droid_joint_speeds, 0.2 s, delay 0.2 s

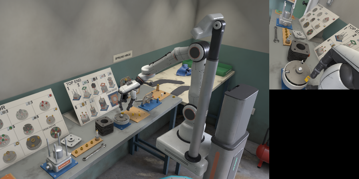R joints -2 0 128 -105 -59 99, 475 184 97, -6 18 -98, 48 87 13, 9, tips 22 45 177, 22 88 178, 10 62 98, -14 58 87, -31 56 78. Torso joints 462. Base. Camera -521 1084 875, 64 -63 -43, -68 -73 5

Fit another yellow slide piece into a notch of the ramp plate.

[0.13, 0.15, -0.16, -0.02, -0.55, -0.85, 0.93, 0.000, 0.000, 0.000, 0.000, 0.000, 0.000, 0.000, 0.000, 0.000, 0.000, -0.001, 0.006, -0.002, -0.003, 0.016, 0.000, 0.000, 0.000, 0.00]
